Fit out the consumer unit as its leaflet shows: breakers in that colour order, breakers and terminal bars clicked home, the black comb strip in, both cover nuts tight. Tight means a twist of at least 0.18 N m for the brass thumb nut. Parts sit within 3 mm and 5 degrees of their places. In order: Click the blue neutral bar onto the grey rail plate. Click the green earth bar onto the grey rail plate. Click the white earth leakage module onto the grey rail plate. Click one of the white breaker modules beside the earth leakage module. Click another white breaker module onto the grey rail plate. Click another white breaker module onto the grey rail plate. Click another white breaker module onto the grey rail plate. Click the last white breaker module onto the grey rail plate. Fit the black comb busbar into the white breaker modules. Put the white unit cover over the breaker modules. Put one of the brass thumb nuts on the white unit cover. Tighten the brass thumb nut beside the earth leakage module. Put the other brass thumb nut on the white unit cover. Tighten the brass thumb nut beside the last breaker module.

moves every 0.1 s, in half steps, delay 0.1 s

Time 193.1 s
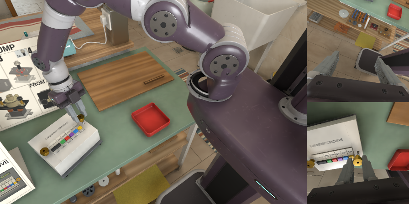C549 R442643357520596483562501579024e471532361 L547616233456577546568495573094e580505225

R504506502
R504512500
R502514500
R502516500
R502514500
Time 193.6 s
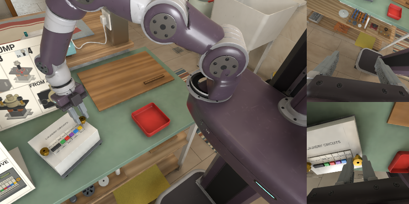C549 R442646357520597483561501579024e471534361 L547616233456577546568495573094e580505225

hold
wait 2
R502502500
R502498500500500500515
R502498500500500500509
hold
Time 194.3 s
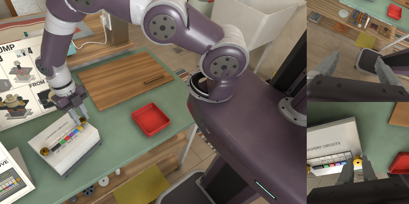C549 R442647357520597484561501579026e470535361 L547616233456577546568495573094e580505225

hold
R502498500502500502500
R502498502507500508500
R502498502511500515500
R502496500515500519500
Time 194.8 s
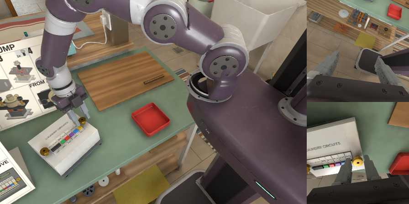C549 R442647357518597486561500579033e471534360 L547616233456577546568495573094e580505225

R504498500518500521500
R504500500516500521500
R502500500513500517500
R500500500509500509500
hold
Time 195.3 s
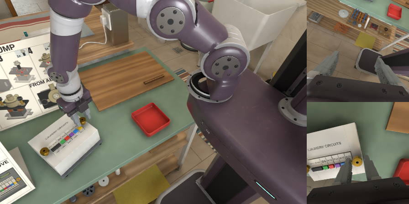C549 R442647357500600499561501579033e473528355 L547616233456577546568495573094e580505225

R502498502
R502498502500500500467
hold
hold
hold
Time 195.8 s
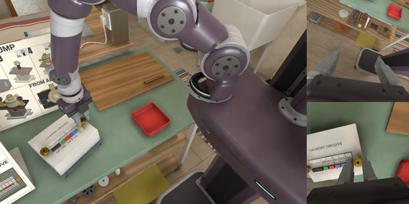C549 R442647357499600501561500579024e474527355 L547616233456577546568495573094e580505225

hold
R504500500
R504502500
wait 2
R504502502500544500500
R504502502498588500500
R504502500498604500500
R504502500500604500500
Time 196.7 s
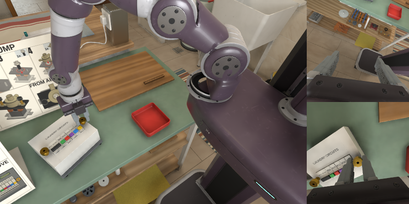C549 R442647357498600500588501547024e474527355 L547616233456577546568495573094e580505225

R502502500500604500500
R502502500500606500500
R502502500500606500500
R502502500498604500500
R502502500498606502500
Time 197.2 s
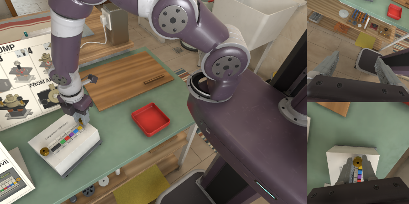C549 R442647357499600501588502453024e474528354 L547616233456577546568495573094e580505225

R502502500500606500500
R502502502500606500500
R502502502500604500500
R502502502500604500500
R502502502498606502500
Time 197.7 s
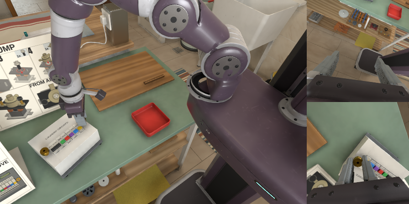C549 R442647357499600501511501401024e474528354 L547616233456577546568495573094e580505225

R502502502498606502500
R502502502500606500500
R502502502500604500500
R502502502498604500500
R502502502498606500500
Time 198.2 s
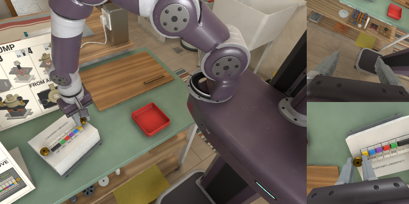C549 R442647357499600501423499436024e474528354 L547616233456577546568495573094e580505225

R502502502500606500500
R502500502500604500500
R502500502500604500500
R502500502500606500500
R502500502500606502500
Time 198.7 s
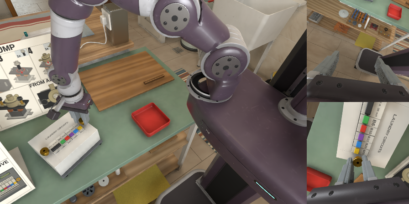C549 R442647357499600500404499528024e474528354 L547616233456577546568495573094e580505225

R504500502500604502500
R504500502500604500500
R504500502500604500500
R504500502500598500500
R504500502500560500500
